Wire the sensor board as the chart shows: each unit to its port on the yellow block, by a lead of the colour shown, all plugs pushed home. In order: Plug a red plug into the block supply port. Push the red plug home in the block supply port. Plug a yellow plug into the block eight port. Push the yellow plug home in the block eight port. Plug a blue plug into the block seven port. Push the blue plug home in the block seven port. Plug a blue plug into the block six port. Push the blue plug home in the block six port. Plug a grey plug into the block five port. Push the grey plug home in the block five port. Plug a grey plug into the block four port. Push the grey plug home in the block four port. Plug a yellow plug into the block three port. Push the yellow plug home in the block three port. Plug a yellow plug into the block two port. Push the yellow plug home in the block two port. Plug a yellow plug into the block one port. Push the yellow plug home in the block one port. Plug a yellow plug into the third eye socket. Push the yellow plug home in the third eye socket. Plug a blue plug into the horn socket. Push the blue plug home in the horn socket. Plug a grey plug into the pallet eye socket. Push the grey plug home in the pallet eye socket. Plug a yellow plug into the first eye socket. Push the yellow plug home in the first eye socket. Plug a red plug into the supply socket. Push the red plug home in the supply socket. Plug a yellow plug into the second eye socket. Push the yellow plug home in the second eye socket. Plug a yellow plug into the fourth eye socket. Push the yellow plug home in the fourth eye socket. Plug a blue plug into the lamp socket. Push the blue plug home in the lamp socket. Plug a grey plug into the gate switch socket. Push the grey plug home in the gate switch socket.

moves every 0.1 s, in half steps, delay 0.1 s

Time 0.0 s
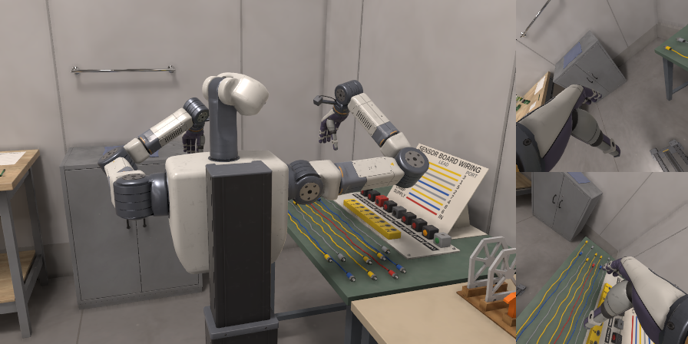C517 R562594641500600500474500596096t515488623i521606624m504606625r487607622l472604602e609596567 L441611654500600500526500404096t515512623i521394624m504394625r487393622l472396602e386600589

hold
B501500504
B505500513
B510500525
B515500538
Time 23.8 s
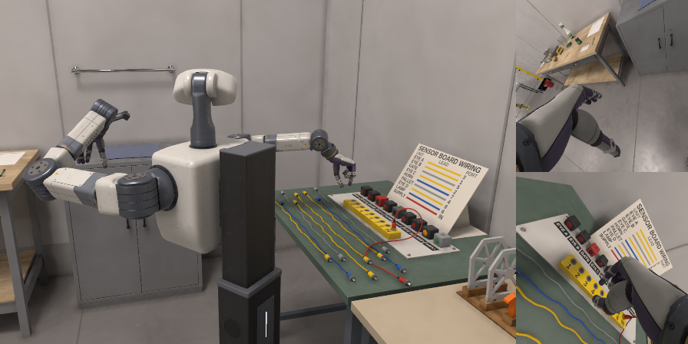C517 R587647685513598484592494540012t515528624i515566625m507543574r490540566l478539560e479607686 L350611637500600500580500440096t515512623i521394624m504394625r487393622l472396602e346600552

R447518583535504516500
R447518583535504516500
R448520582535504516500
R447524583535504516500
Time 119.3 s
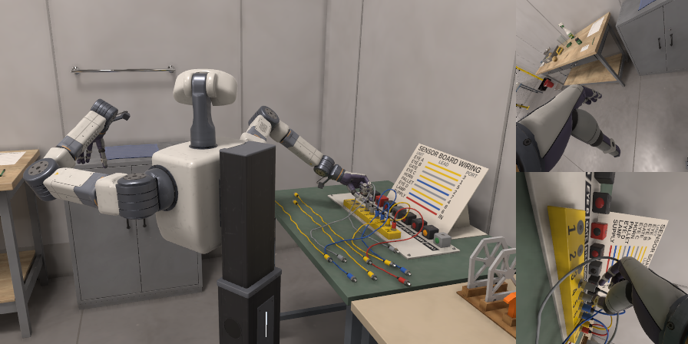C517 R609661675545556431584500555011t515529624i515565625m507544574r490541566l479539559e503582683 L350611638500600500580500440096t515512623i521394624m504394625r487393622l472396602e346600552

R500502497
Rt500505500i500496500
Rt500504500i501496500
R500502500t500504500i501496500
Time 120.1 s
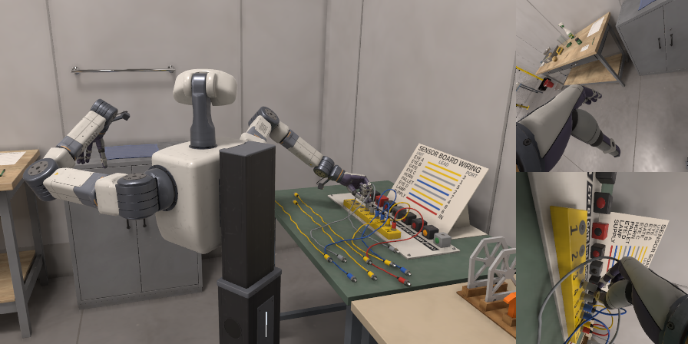C517 R609661675546556431584500555000t515537625i516558626m507544574r490541566l479539559e504583684 L350611637500600500580500440096t515512623i521394624m504394625r487393622l472396602e346600552

R499518501t502509497i502490497m500500497r500500497l500500498
R499520501
R499520501m500500497r500500497l501500498
R500518500m500500498l501501498
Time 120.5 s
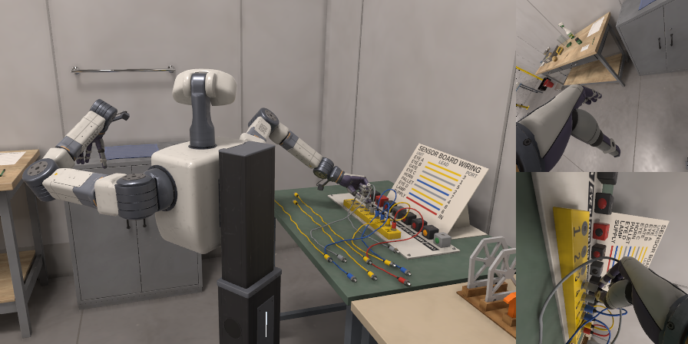C517 R609663675546555431584499555000t514539624i516558626m507544572r490541564l478539558e504584684 L349611637500600500580500440096t515512623i521394624m504394625r487393622l472396602e346600552

hold
hold
R500510500t502506498i501492497
R500506500t502500499i501498498m500500501r500500501l500500501
R499502501t501492500i499505499m500499503r500500502l500500502
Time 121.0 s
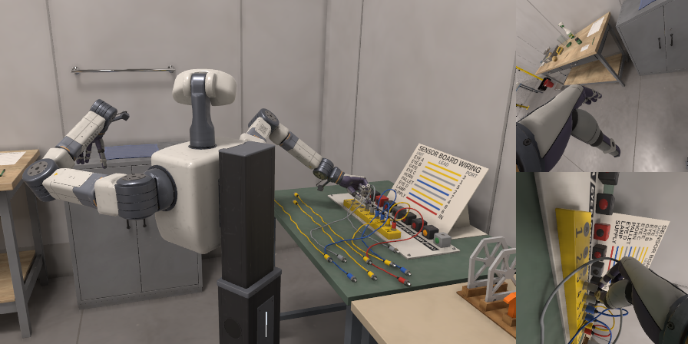C517 R609663675546555431584499555000t514539624i516558626m507544570r490541562l479540556e504584684 L349611637500600500580500440096t515512623i521394624m504394625r487393622l472396602e346600552

R496498504t501490501i499507500m500499504r500499503
R493492510t501490501i499507501m500500502r500500502l500500502
R487486515t501495500i500504500m499501501r500500502
R477476525504500501500t500499500l500499501
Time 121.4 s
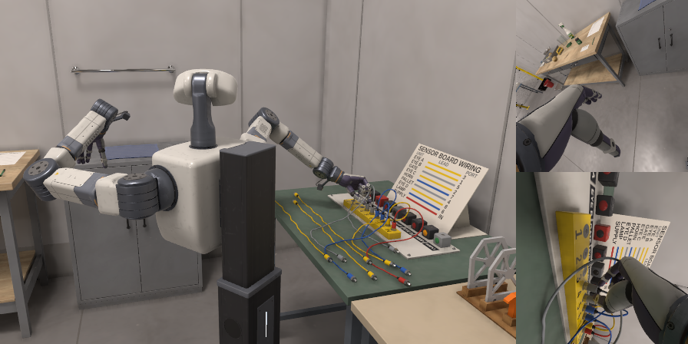C517 R608662676545556431584500555011t515528625i515565626m507543574r490540565l479540558e503582684 L350611638500600500580500440096t515512623i521394624m504394625r487393622l472396602e346600552

R470468532510500504500m500500501
R464460532520502509500l500499501
R460460528527504513500
R459460521532506516500
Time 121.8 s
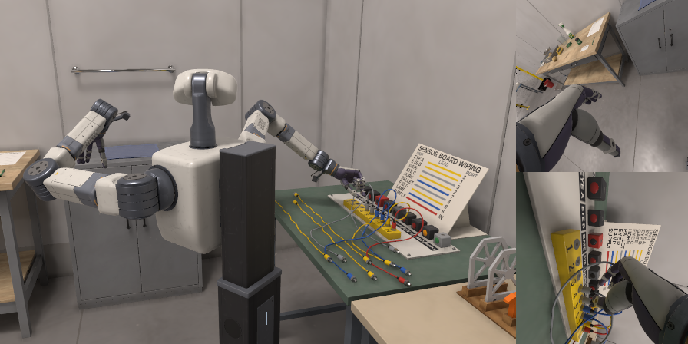C517 R602656682543563435584498555011t515528625i515566625m506544574r490540566l479539559e500574682 L350611638500600500580500440096t515512623i521394624m504394625r487393622l472396602e346600552

R459462518535506516500
R456466515532506516500
R452470514532506516500
R448476515535506516500
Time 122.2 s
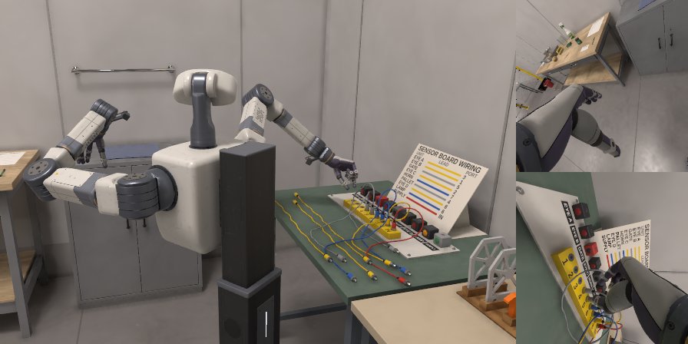C517 R593649687533581451586495550011t515528625i515566625m507544575r490540566l478539560e497558676 L350611637500600500580500440096t515512623i521394624m504394625r487393622l472396602e346600552

R446484516535506516500
R446494516532506516500
R445500515532506516500
R443506516534506517500
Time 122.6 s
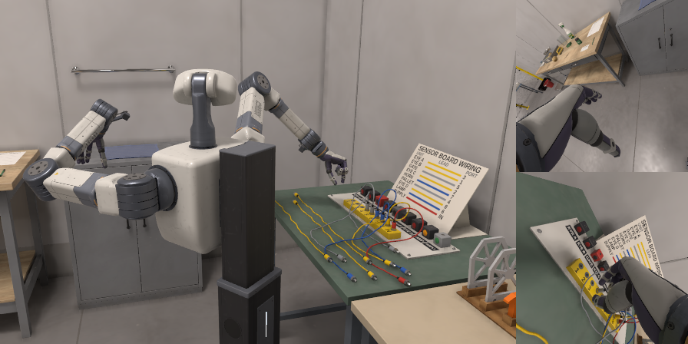C517 R581646691521594473589493545011t515528625i515566625m507544575r490540566l478539560e494547669 L349611637500600500580500440096t515512623i521394624m504394625r487393622l472396602e346600552

R443510516534504517500
R445514515534504517500
R446518514535506516500
R448522515534506514500
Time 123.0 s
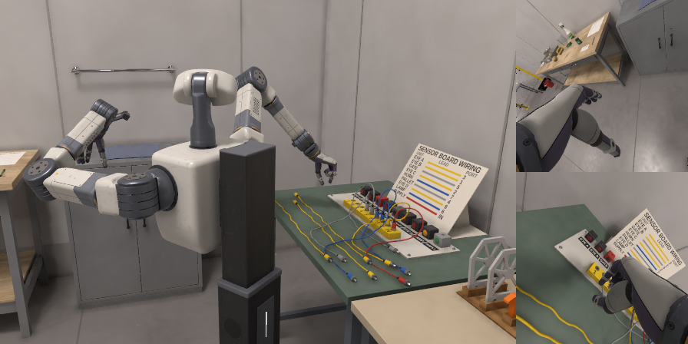C517 R567648696507600500592493539011t515528625i515566625m507544575r490540566l478539560e489542666 L350611637500600500580500440096t515512623i521394624m504394625r487393622l472396602e346600552

R448524515532506516500
R449528514534504517500i499500500e500506506
R450532512534504517500e506514511
R453536512535506516500e510522518
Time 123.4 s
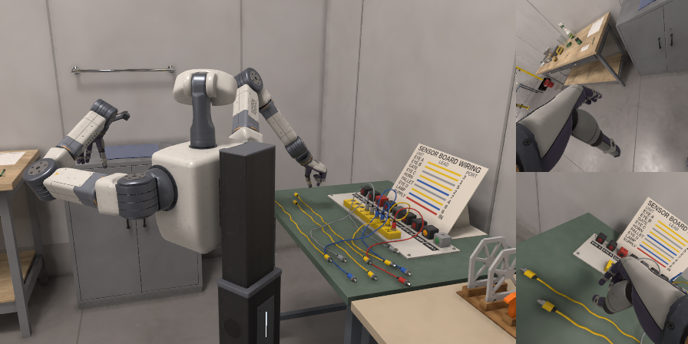C517 R556654700497597525594495534011t515528625i515566625m507544575r490540566l478539560e487545668 L349611638500600500580500440096t515512623i521394624m504394625r487393622l472396602e346600552

R453540512535506516500e517530523
R457546511534506517500
R462548510532504516500
R466546508528504514500
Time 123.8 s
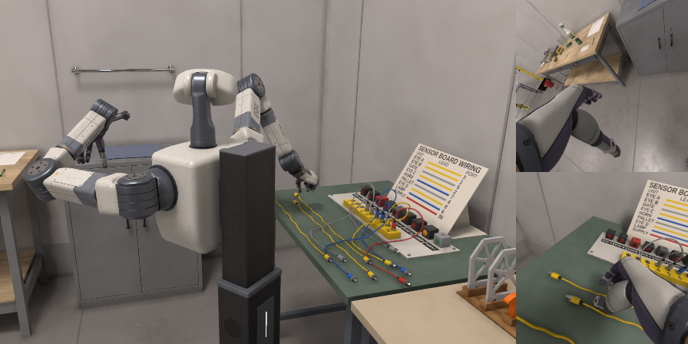C517 R547661703489588546596497529011t515528625i515566625m507544575r490540566l478539560e490550671 L349611637500600500580500440096t515512623i521394624m504394625r487393622l472396602e346600552

R470542507521504510500
R482526504511502506500
R493510501504500501500
hold
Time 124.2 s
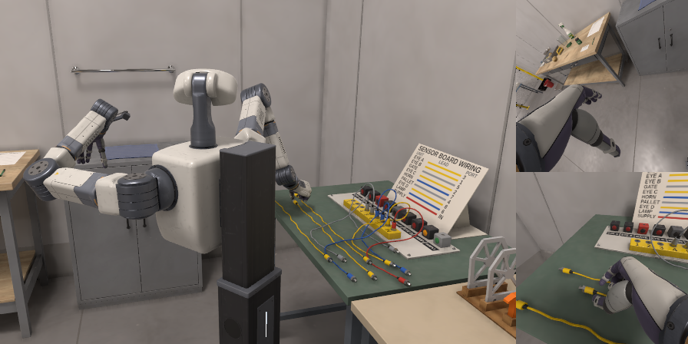C517 R541669705484579559596500527011t515528625i515566625m507544575r490540566l478539560e496558676 L350611638500600500580500440096t515512623i521394624m504394625r487393622l472396602e346600552

hold
hold
hold
hold
R500508511
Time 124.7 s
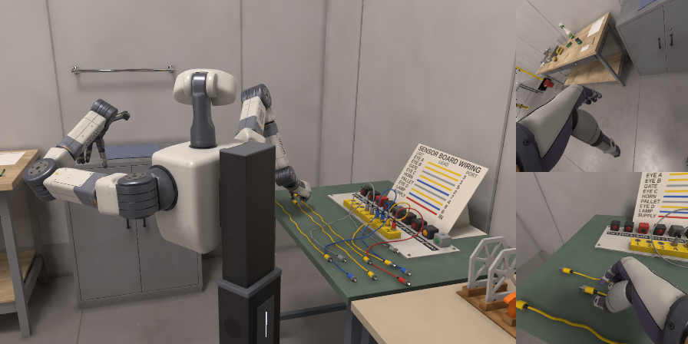C517 R540669705484579560596500527011t515528625i515566625m507544575r490540566l478539560e496559676 L350611637500600500580500440096t515512623i521394624m504394625r487393622l472396602e346600552

R501516524
R501522530
R503524528e513518507
R503526520
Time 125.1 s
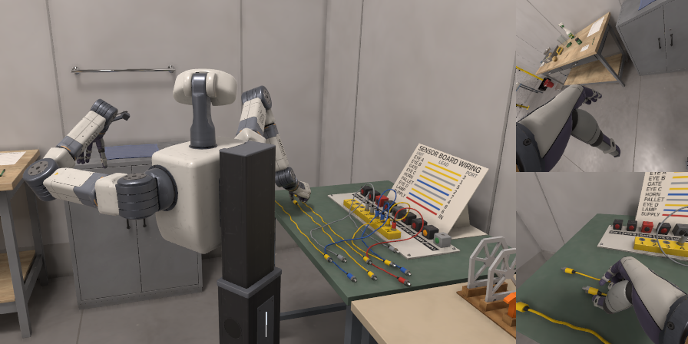C517 R541672710483578560596500527011t515528625i515566625m507544575r490540566l478539560e496561677 L350611637500600500580500440096t515512623i521394624m504394625r487393622l472396602e346600552

R501524513
R501518504
R499514501
R499508501
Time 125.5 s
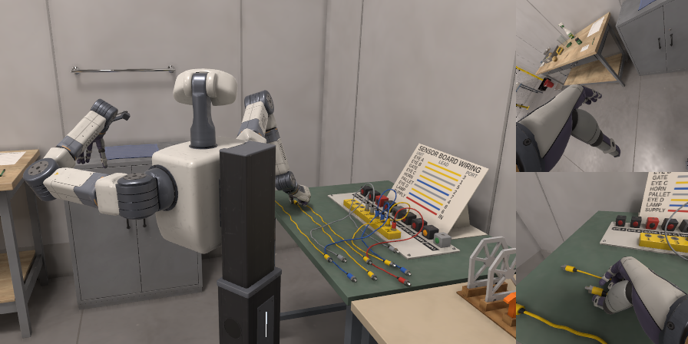C517 R541677713484579560596500527011t515528625i515566625m507544575r490540566l478539560e499565679 L350611637500600500580500440096t515512623i521394624m504394625r487393622l472396602e346600552

hold
hold
Rt499505500i500496500
hold
R500504500t499506500i501495500
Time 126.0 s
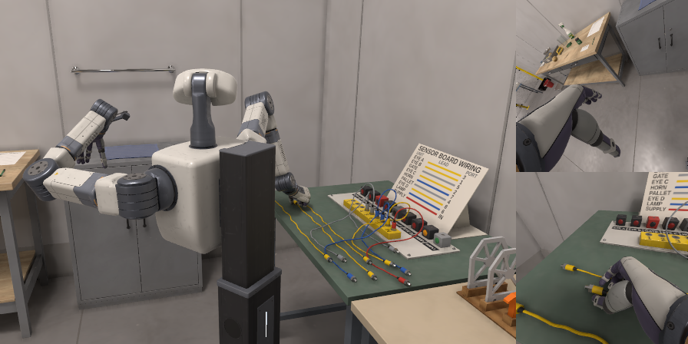C517 R541677713483578560596500527010t516529625i515565625m507544575r490540566l478539560e499566679 L350611637500600500580500440096t515512623i521394624m504394625r487393622l472396602e346600552

Rt499506499i501495500
Rt499506499i501495500
Rt498504499i500497499
Rt499510497i501491497m500500498r500500498l501501498
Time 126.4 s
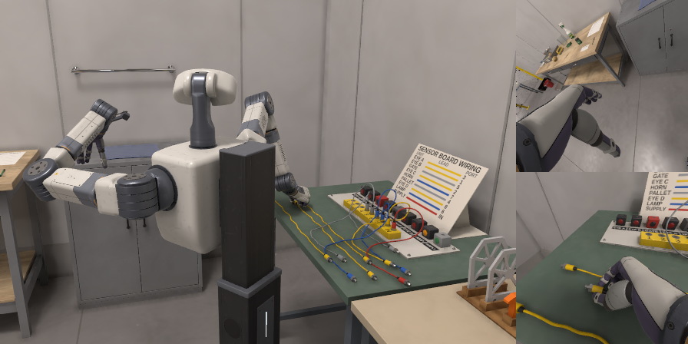C517 R541677713483578560596500527004t517534625i516561626m507544575r490540566l478539560e499566679 L349611637500600500580500440096t515512623i521394624m504394625r487393622l472396602e346600552

Rt500517494i502485494m500500497r500500497
Rt500519493i503483494m500500497l501500497
Rm500500497r500500497l500500497
Ri503483494m500500497r500500497
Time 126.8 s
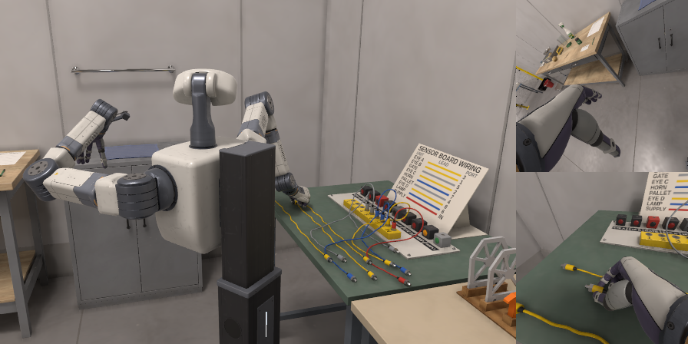C517 R541677713484578560596500527002t517535624i516560625m507544572r490540563l479540557e499566679 L349611637500600500580500440096t515512623i521394624m504394625r487393622l472396602e346600552

R503500500m500500497r500500497l500500498
R503488500m500500497r500500497l501501498
R504470499499500499500t500515495i502485495m500500497l501501498
R506450497490498496500t500509497i501490497m500500497r500501497l500501498
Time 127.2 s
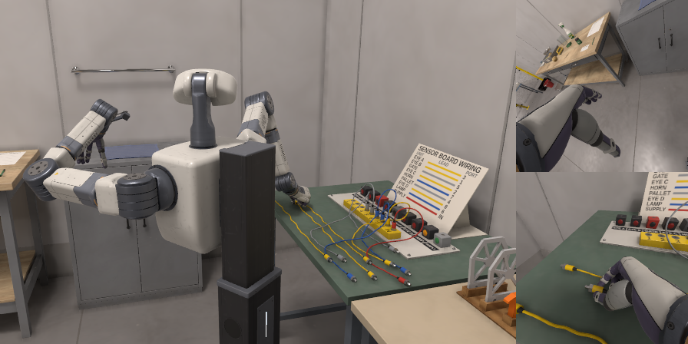C517 R541677713484579560596500527001t516536624i516560625m507544568r490540560l479540554e499565679 L350611638500600500580500440096t515512623i521394624m504394625r487393622l472396602e346600552

R507438496480496491500t500507498i501492497m500500497l500500498e454440473
R510432496473496487500m500500497l500501498e447434466
R514434494469496486500m500501498r499501499l500501499e449438463
R521436490468494484500t501510497i501491497
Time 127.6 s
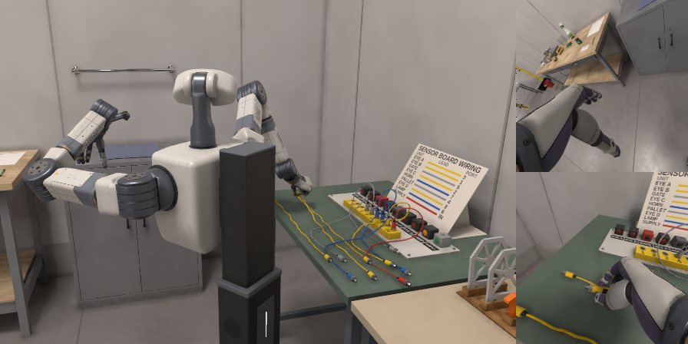C517 R543665711487586549596498529003t516535624i516560625m507544565r490541557l479541552e490554674 L349611637500600500580500440096t515512623i521394624m504394625r487393622l472396602e346600552

R527440488468494484500t501509498i501492498m500501499r499502499
R534446483465494484500
R540452481465496484500
R547462476468494484500
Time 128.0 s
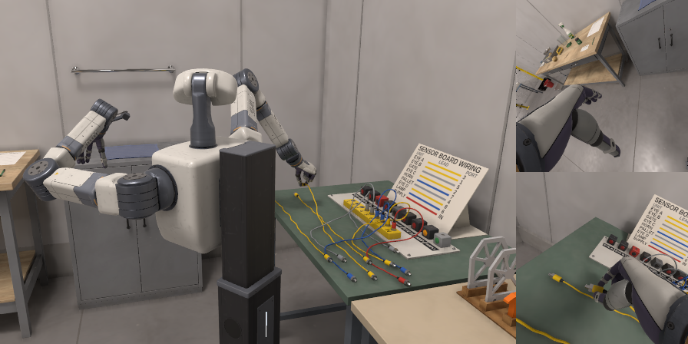C517 R549653708496596526594495534003t516535625i515561625m507545563r490543556l478542551e483543666 L350611637500600500580500440096t515512623i521394624m504394625r487393622l472396602e346600552

R550472474468494484500
R553480471468496484500
R555486471468496484500
R555490474468494484500
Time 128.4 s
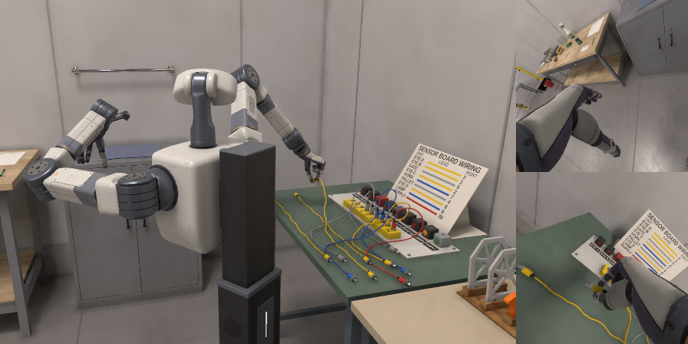C517 R560646701507600502592493539003t516535625i515561626m507545563r490543556l478542551e484541664 L350611637500600500580500440096t515512623i521394624m504394625r487393622l472396602e346600552

R557494475465494484500t501509497i502490497
R558496476465494484500t501511496i502489496
R561498479468494484500t501509497i502490497
R560500481468494484500i501491497
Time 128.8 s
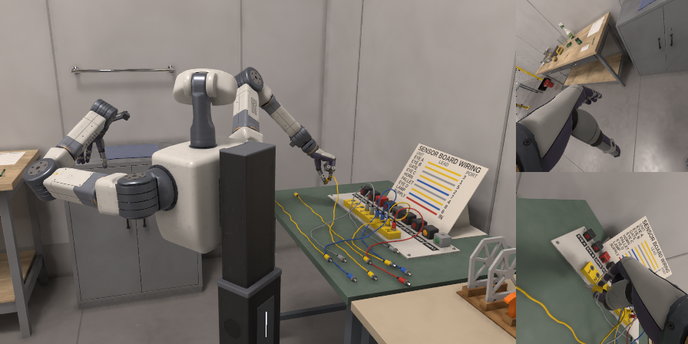C517 R572644694518596478589494545003t516535625i516560625m507545563r490543556l478542551e488544667 L350611637500600500580500440096t515512623i521394624m504394625r487393622l472396602e346600552

R561504482468496484500
R562506484468496484500t501511497i501489497
R564510485468494484500t500509497i501491497e515558535
R562514486466494483500t501511497i502489497e514566537
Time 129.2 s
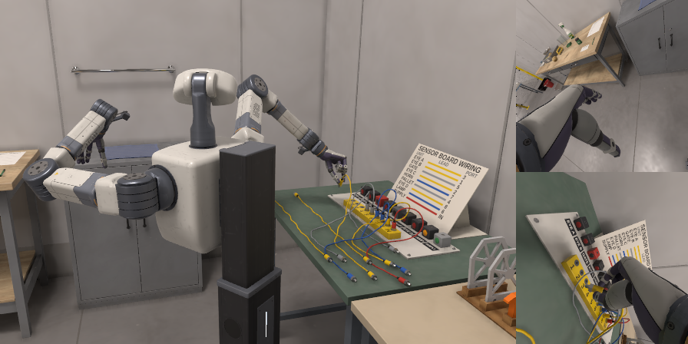C517 R586644690529585457587495549003t517535625i516560625m507545563r490543556l478542551e492552673 L350611637500600500580500440096t515512623i521394624m504394625r487393622l472396602e346600552

R561520488466494483500t501513496i502487496e519570534
R557528489468494484500t501515495i502486495e521576533
R554536489469494486500t501512496i502487496e521580530
R540544492476496487500t500508497i501492497e518576524
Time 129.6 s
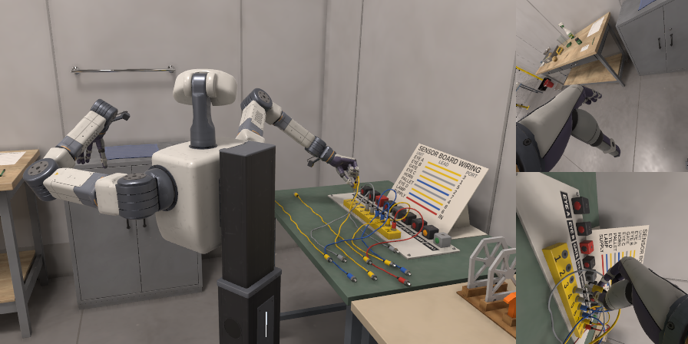C517 R599648686541568439584498554002t517535625i516560626m507545563r490543556l478542551e497566680 L350611637500600500580500440096t515512623i521394624m504394625r487393622l472396602e346600552

R527548496483496491500
R514540497t499509497
R507528499
R501514499
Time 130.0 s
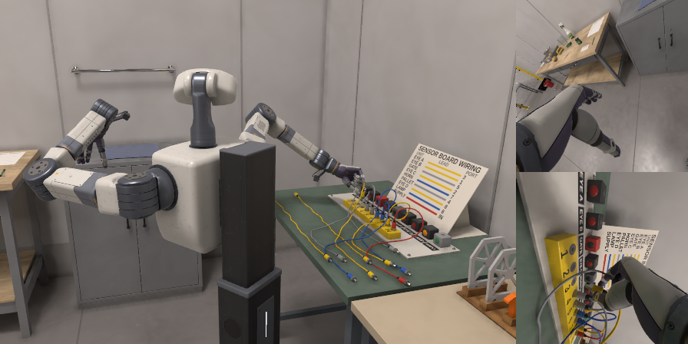C517 R606657685546556431583500556003t516535624i516560625m507545563r490543556l478542551e501579683 L350611638500600500580500440096t515512623i521394624m504394625r487393622l472396602e346600552

hold
R499502501500500500500
hold
R500500500
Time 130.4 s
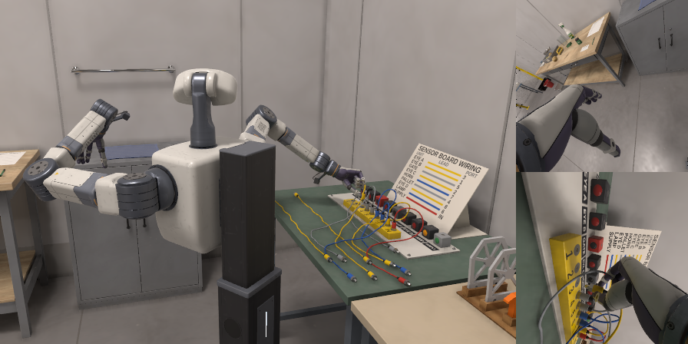C517 R606659685546556432583500556003t516535624i516560625m507545563r490543556l478542551e501581684 L350611637500600500580500440096t515512623i521394624m504394625r487393622l472396602e346600552

hold
hold
hold
hold
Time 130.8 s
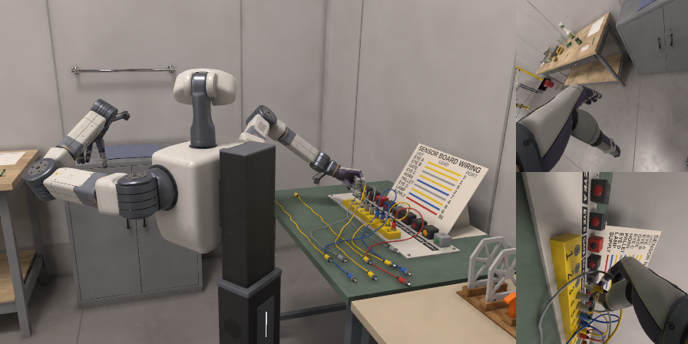C517 R606659685546556432583500556003t516535624i516560625m507545563r490543556l478542551e501581684 L350611637500600500580500440096t515512623i521394624m504394625r487393622l472396602e346600552

R501508501
R501514501
R501518501
R500518503
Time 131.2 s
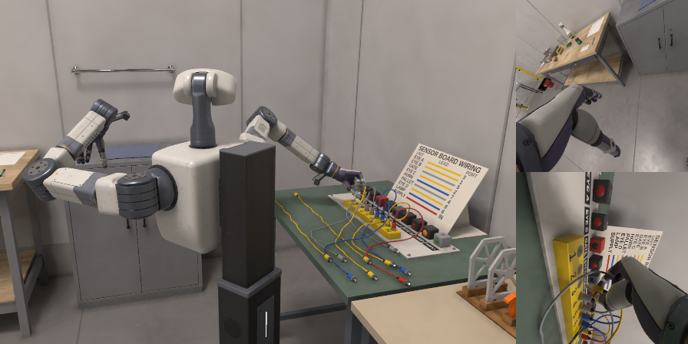C517 R607661685546556432583500556003t516535624i516560625m507545563r490543556l478542551e502582684 L350611637500600500580500440096t515512623i521394624m504394625r487393622l472396602e346600552

R499516501
R500512500
R500510500
R501508499
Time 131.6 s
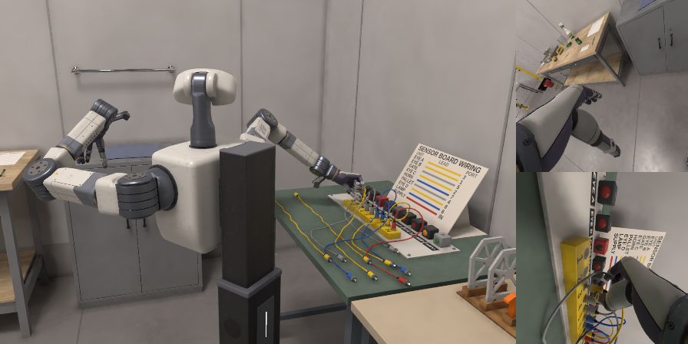C517 R607664685546556432583500556003t516535624i516560625m507545563r490543556l478542551e502585684 L350611637500600500580500440096t515512623i521394624m504394625r487393622l472396602e346600552

hold
Rt501510497i502490497
Rt501512497i502488497
Rt501514496i502487496
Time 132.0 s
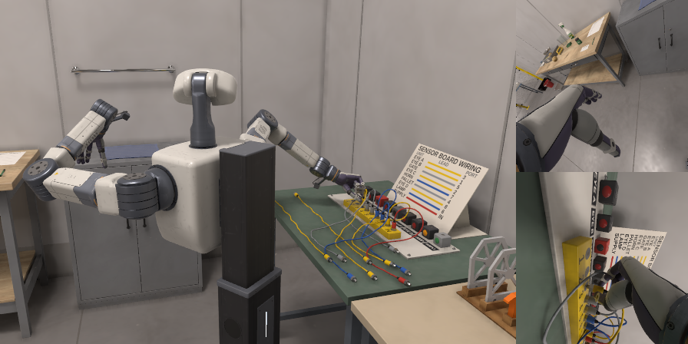C517 R607664685546556432583500556003t515535624i516561625m507545563r490543556l478542551e502585684 L350611637500600500580500440096t515512623i521394624m504394625r487393622l472396602e346600552

Rt501515495i502485495
Rt502516494i503483494
Rt502518493i503481493
hold
hold
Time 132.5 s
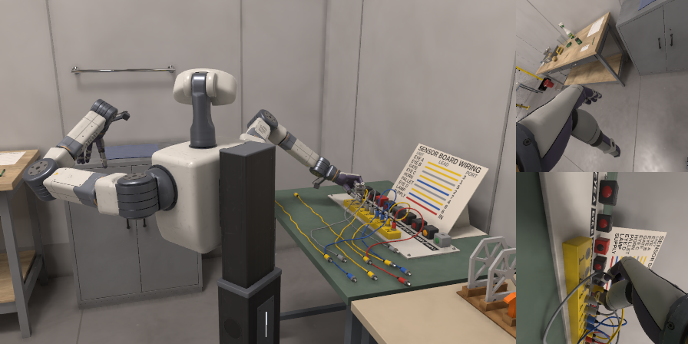C517 R607664685546556432583500556002t515536624i515561626m507545563r490543556l478542551e502585684 L350611637500600500580500440096t515512623i521394624m504394625r487393622l472396602e346600552

R497504500
R497506500
R497508500
R499510499
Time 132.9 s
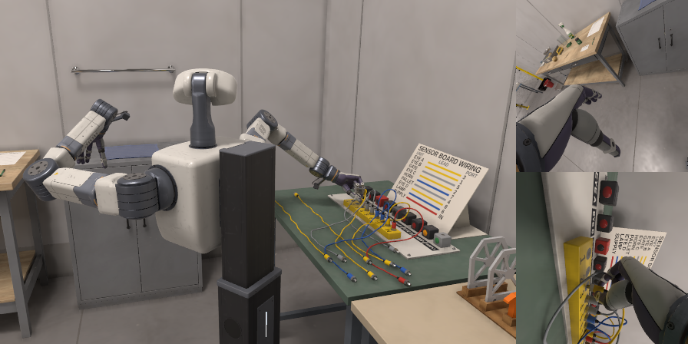C517 R606665685547556432583500556001t515537624i515561626m507545563r490543556l478542551e502586684 L349611637500600500580500440096t515512623i521394624m504394625r487393622l472396602e346600552

hold
R500506500
hold
hold
